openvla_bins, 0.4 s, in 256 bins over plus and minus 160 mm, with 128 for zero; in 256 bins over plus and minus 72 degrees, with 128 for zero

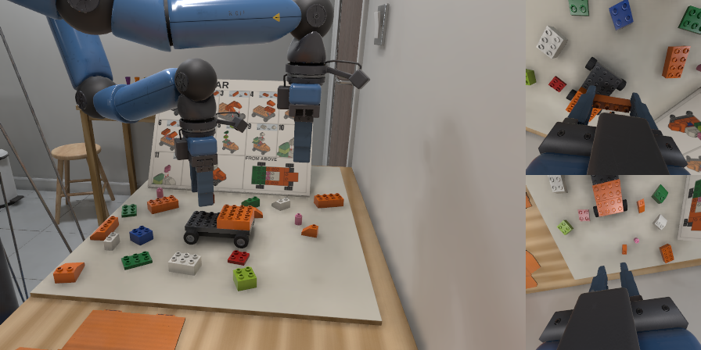R 70 -40 666, -1 93 36, 11 -36 93, 26. L -123 36 757, -1 93 36, -34 -34 88, 63. Base. Camera 396, 1 -93 -36

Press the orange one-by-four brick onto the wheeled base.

128 128 128 128 128 128 70 144 141 113 128 167 143 144 128 128 128
